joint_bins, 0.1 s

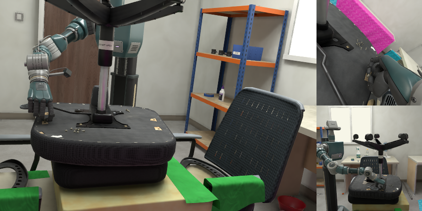R joints 63 1 -64 47 62 -47 -13, 695 139 819, 7 6 -100, 65 76 9, 0, tips 11 38 106, 24 53 108, 7 44 73, -10 41 66, -22 39 59. Torso joints 672. Camera 1526 888 1144, -91 -37 -21, -40 91 11

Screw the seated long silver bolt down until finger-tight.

128 128 128 128 128 128 128 0 129 128 128 127 128 128 128 128 128 128 128 128 128 128 128 128
